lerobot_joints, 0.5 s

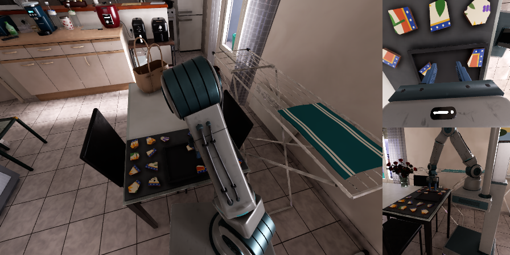R joints -42 31 -32 129 35 28 60, 433 98 822, 1 0 -100, -98 -21 0, 48. Torso joints 480. Base. Camera 3 147 1490, 68 -3 -74, -4 -100 0
{"j1.pos": -42.5, "j2.pos": 31.4, "j3.pos": -32.3, "j4.pos": 128.7, "j5.pos": 35.3, "j6.pos": 28.3, "j7.pos": 60.3, "grip.pos": 43, "t1.pos": 479.6, "forward.pos": 0.0, "left.pos": 0.0, "turn_left.pos": 0.0}

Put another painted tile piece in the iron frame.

{"j1.pos": -32.4, "j2.pos": 31.1, "j3.pos": -19.4, "j4.pos": 124.3, "j5.pos": 21.5, "j6.pos": 27.6, "j7.pos": 24.8, "grip.pos": 43, "t1.pos": 479.6, "forward.pos": 0.1, "left.pos": 0.0, "turn_left.pos": 0.0}
